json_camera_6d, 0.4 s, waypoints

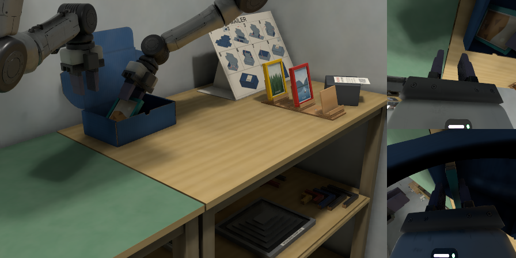R -192 -88 1292, -44 88 -20, 50 42 75, 30. L -276 -106 1119, 2 93 37, 67 -29 68, 32. Base. Camera 488, -2 -93 -37
{"right": {"position": [-0.192, -0.088, 1.292], "rotation": [-0.743, -0.233, 0.628, 0.504, 0.423, 0.753], "gripper": 0.030}, "left": {"position": [-0.276, -0.106, 1.119], "rotation": [-0.744, -0.231, 0.627, 0.668, -0.292, 0.685], "gripper": 0.032}, "base": [0.000, 0.000, 0.000]}

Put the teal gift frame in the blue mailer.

{"right": {"position": [-0.185, -0.077, 1.305], "rotation": [-0.743, -0.233, 0.628, 0.503, 0.425, 0.753], "gripper": 0.088}, "left": {"position": [-0.277, -0.106, 1.119], "rotation": [-0.744, -0.231, 0.627, 0.668, -0.292, 0.685], "gripper": 0.032}, "base": [0.000, 0.000, 0.000]}
